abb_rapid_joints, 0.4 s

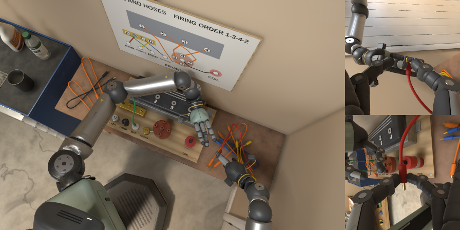R joints 103 40 -97 91 -44 37 -133, 602 -25 260, -1 77 -63, 38 -58 -72, 6, tips 0 -11 144, 23 88 140, 0 12 146, -23 77 145. L joints 78 38 -69 72 -65 61 31, 578 51 279, -29 -94 -19, 11 16 -98, 26, tips 0 23 145, 23 -100 131, 0 -21 147, -23 -101 131. Torso joints 700. Base. Camera 359 -40 1309, 15 25 -96, 85 -53 0
T_ROB_R: MoveAbsJ [102.6,40.3,-97.2,90.6,-43.7,36.9,-133.0], vmax, fine, tool0;
T_ROB_R: g_MoveTo 5.6;
T_ROB_R: Set_thumb [0.0,-11.0,144.1];
T_ROB_R: Set_index [23.0,88.4,140.5];
T_ROB_R: Set_middle [0.0,12.3,146.1];
T_ROB_R: Set_ring [-23.0,77.4,145.3];
T_ROB_L: MoveAbsJ [78.4,37.8,-69.2,71.8,-65.3,61.2,31.1], vmax, fine, tool0;
T_ROB_L: g_MoveTo 25.8;
T_ROB_L: Set_thumb [0.0,22.9,144.8];
T_ROB_L: Set_index [23.0,-100.3,131.3];
T_ROB_L: Set_middle [0.0,-20.5,146.9];
T_ROB_L: Set_ring [-23.0,-100.6,131.0];
Set_torso [699.5];
Set_base [0.0,0.0,0.0];

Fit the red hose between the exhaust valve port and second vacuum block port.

T_ROB_R: MoveAbsJ [100.6,42.0,-94.1,93.5,-41.4,37.9,-130.5], vmax, fine, tool0;
T_ROB_R: g_MoveTo 0.0;
T_ROB_R: Set_thumb [0.0,1.5,138.6];
T_ROB_R: Set_index [23.0,88.2,140.7];
T_ROB_R: Set_middle [0.0,-9.2,136.2];
T_ROB_R: Set_ring [-23.0,75.5,146.3];
T_ROB_L: MoveAbsJ [78.3,37.9,-69.1,71.9,-65.3,61.1,31.0], vmax, fine, tool0;
T_ROB_L: g_MoveTo 25.4;
T_ROB_L: Set_index [23.0,-102.6,129.1];
T_ROB_L: Set_middle [0.0,-21.1,146.8];
T_ROB_L: Set_ring [-23.0,-103.3,128.4];
Set_base [-0.2,-0.1,0.0];
